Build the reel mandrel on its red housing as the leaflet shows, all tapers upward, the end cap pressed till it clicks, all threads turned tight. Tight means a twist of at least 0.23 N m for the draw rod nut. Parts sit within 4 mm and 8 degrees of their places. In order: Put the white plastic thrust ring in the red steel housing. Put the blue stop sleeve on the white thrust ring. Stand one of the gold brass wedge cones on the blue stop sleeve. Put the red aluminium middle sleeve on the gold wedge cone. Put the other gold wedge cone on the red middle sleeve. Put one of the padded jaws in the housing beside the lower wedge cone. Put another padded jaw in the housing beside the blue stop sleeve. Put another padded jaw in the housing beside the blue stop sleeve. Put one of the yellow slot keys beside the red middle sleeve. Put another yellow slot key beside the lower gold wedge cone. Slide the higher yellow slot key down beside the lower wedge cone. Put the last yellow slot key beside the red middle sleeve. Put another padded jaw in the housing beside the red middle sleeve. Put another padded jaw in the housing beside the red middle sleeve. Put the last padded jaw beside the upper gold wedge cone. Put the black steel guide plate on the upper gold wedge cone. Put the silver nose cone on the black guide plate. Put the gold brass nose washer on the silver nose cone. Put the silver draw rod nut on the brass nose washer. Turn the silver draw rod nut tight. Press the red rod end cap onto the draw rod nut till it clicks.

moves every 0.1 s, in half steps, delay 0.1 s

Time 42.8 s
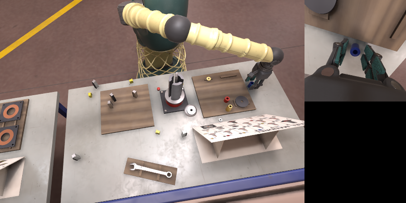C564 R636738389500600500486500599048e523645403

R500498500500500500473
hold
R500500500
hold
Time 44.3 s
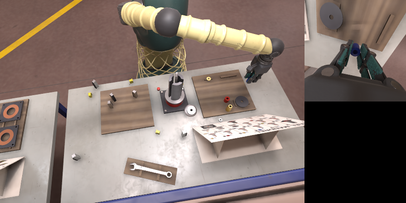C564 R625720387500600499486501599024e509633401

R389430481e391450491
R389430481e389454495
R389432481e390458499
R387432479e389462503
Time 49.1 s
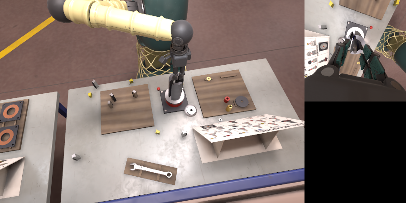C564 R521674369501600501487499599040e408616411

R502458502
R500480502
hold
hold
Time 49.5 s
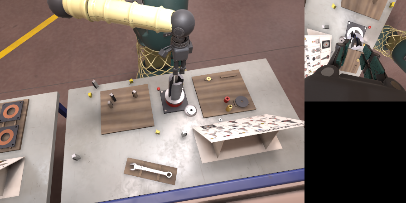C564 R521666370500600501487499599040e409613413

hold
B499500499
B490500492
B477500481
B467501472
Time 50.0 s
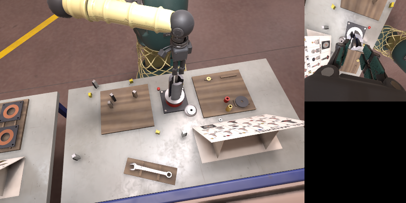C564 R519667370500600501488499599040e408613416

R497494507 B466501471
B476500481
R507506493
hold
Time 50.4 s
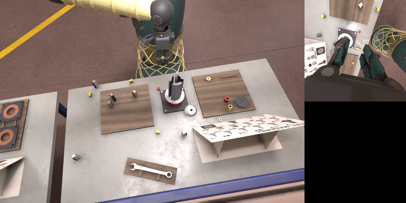C564 R504666384501600500495500600040e397613436

hold
hold
hold
hold
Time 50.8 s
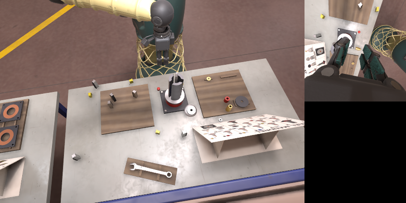C564 R505666384501600501495499600040e397613437

R520500509
R543498525500502498511
R570502541499512492500
R588508548499528482500e527484501
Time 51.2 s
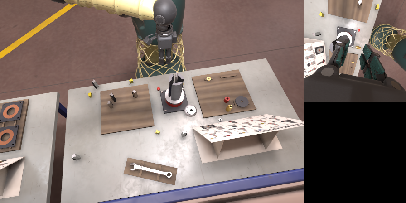C564 R509666386501600501496499600043e400611436

R589522547496548466500e502490510
R581540543490562455500e482486523
R558554532486564456500e474480537
R540564521483560458500e484468547
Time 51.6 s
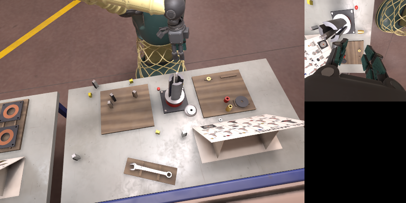C564 R528672395521597493529501596051e403607439

R526564512482554465500e501456553
R511552506483542473500e518450554
R505546503482534479500e532444557
R502544502483532483500e556436563
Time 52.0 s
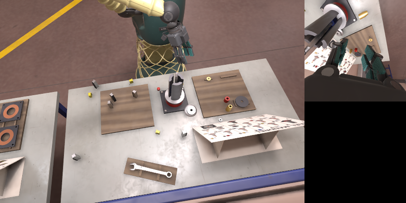C564 R534685398537588469564500577051e404598449

R500542500483532485500e574432564
R498540500483532487500e571450546
R498540500484530489500e555478511
R498542498482528489500e538504473
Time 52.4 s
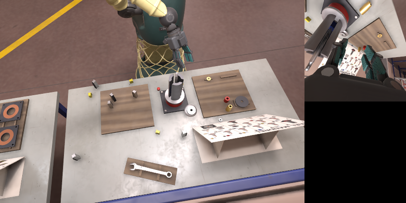C564 R535694398536578449581500559051e417586461

R500540498482528489500e525524445
R500540500482530491500e530536430
R500552498476538492500e573532428
R500564498470544491500e627524435
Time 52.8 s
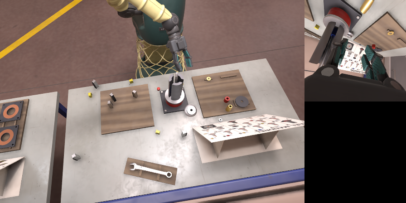C564 R534703398529568432592500539051e424590451

R504572499468546491500
R502576502475536494500
R498580502481526497500
R496564501490514500500e572556445
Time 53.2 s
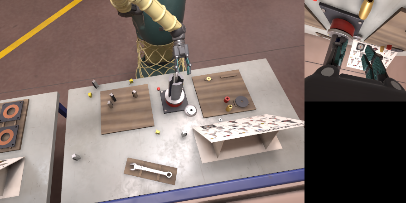C564 R534718397508551414600500509051e453596437

R500544500e527544457
R498522500e511520480
Re503504495
hold
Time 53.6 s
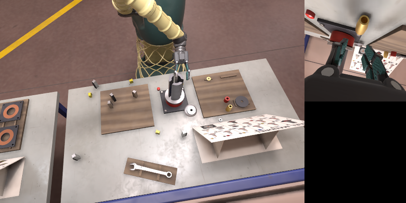C564 R533729397503547412600500503051e463605429

hold
hold
R500502500
R499514504500496500500
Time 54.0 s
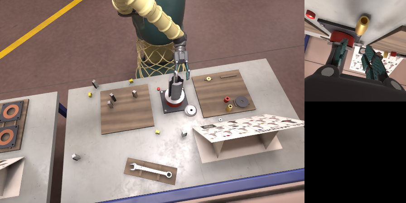C564 R533729397503547412600500503051e463605429

R497526505500492500500
R496534503500492500500
R498534502500494500500
R502530502500496500500
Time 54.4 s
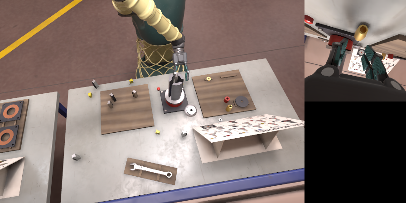C564 R533734398507547412600500507051e464608426

R502526500
R500516500
hold
hold
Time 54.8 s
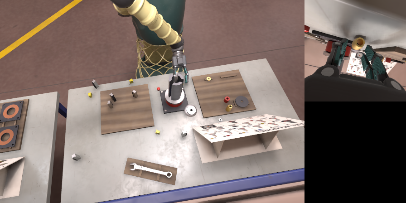C564 R533739398508547412600500509051e467612423

R500498500500500500469
R500500500
hold
hold
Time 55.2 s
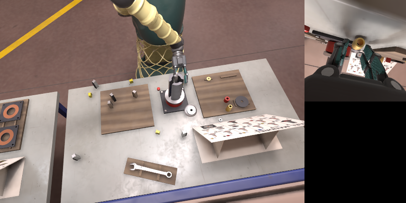C564 R533739398508547412600500509035e467612423

hold
hold
R500500500500500500493
R500500500500500500504
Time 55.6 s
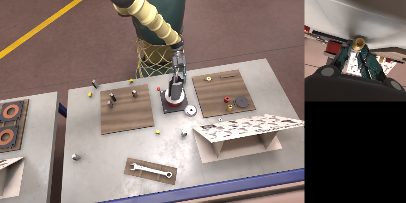C564 R533739398508547412600500509026e467612423

hold
hold
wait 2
R500476500
R500450498502500502500
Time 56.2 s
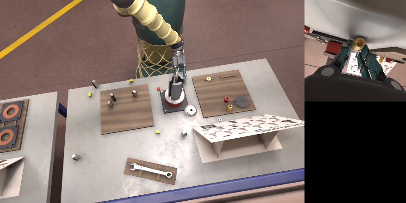C564 R533739398508547412600500509026e467612423

R497420494513500502500
R496402489523498502500
R493402485537498504500
R495414485548498506500e370462555
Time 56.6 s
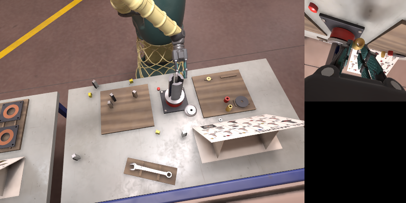C564 R532721396508558419600501510026e452600433

R497420484550496506500e375496526
R495424483550496506500e396514508
R495422483552496505500e418522498
R498424486552496505500e440532482
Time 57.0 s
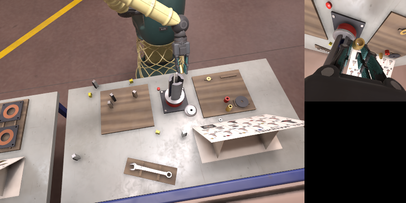C564 R531704393506584446599501512026e426597441

R497418484556496508500e460542466
R492408479565496511500e482548454
R494398477571496512500e511548445
R493400471571496514500e536546441
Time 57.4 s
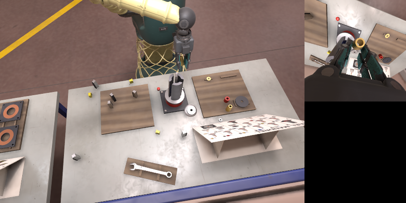C564 R529684390502599488599500516026e416605435

R488416455569494514500e556546439
R482442434563494513500e568552435
R478470419551496511500e569556439
R478492419532498509500e562538459
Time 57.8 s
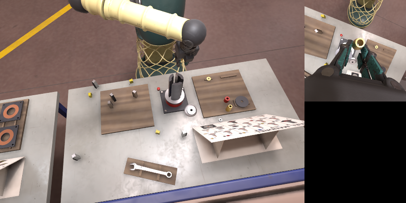C564 R526667378494593535598499520026e426615422

R480502434517498507500e547520478
R487506458e531506491
R494512475e518498499
R498510490
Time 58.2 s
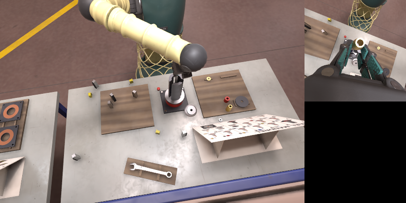C564 R522668365491588546598499521026e436620416

R500502498
hold
hold
hold
R500506498
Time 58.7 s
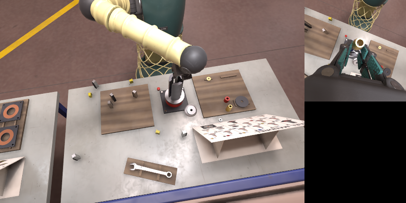C564 R522668364490588546598500521026e437620416

R500514498
R502518498
R502516498
R500516500502500500500
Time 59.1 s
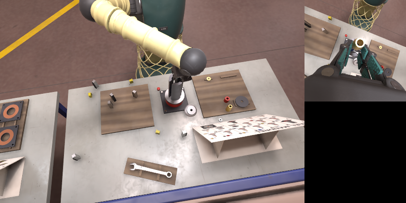C564 R522671364490588546598500521026e437621415

R500516500
R500516500
R502518500
R500522502
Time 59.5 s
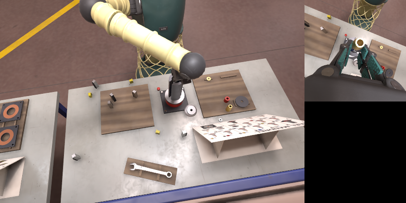C564 R522675364490588547598500521026e436622414

R500524502
R500524500e493512493
R502520500e493514493
R502512502e496506499
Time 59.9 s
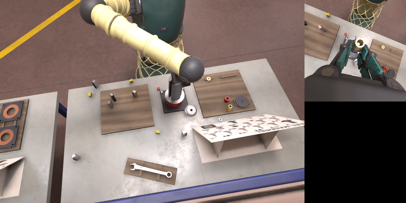C564 R522680364490588547598500521026e435624413

hold
hold
R500498500
R500500500500500500516
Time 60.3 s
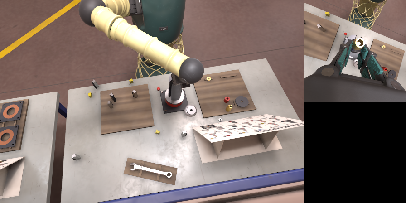C564 R522682364490588546598500521026e435625413

hold
hold
hold
R502496500
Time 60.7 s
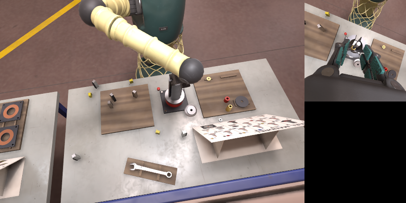C564 R522682364490588546598500521042e435625413

R500478500
R500456502
R502438502
R510434500500500500506e514484510
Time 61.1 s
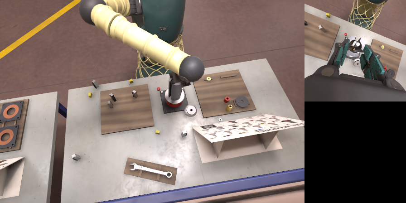C564 R522677364490588547598500521042e436623414

R527448501500502500500
R547472500498502500500
R571502502494502499500
R588526503489506498500e556506494
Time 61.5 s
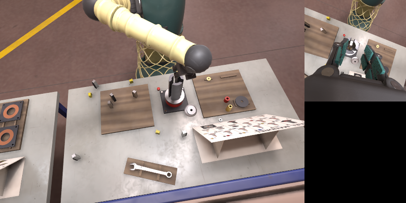C564 R527666364491588546598500520048e442620416

R588550503485508497500e548510494
R582564502483510497500e540508495
R580570502481510497500e540504497
R582570502479510496500e542504499
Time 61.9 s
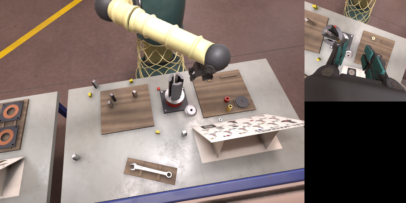C564 R546675364494592538599500515048e453621414

R582570502479510496500e545504500
R579570500479510498500e549506500
R579570500479510498500e553508501
R581572500479512498500e558510504
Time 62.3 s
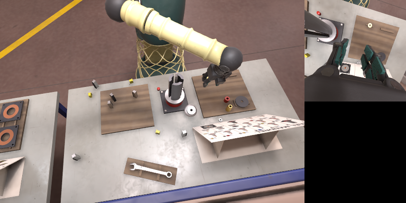C564 R564691364498597524600500507048e464622414

R581570500479512498500e562510505
R579570500479510498500e566510507
R580572502480508500500e568516508
R574574503482508499500
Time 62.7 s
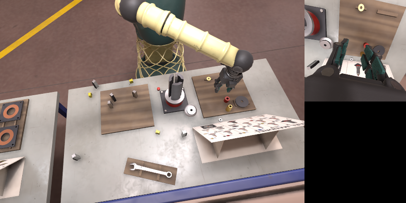C564 R582706364500600510600500499048e479625415

R557576500487506498500
R536572500494504499500
R518562499496502499500
R506542501e505518491
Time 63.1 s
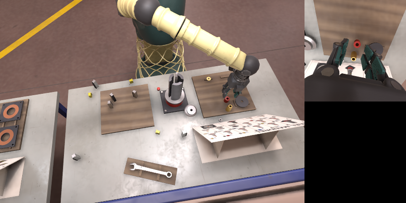C564 R594722364499600501600501495048e492631416

R500520502
hold
R500500500
hold
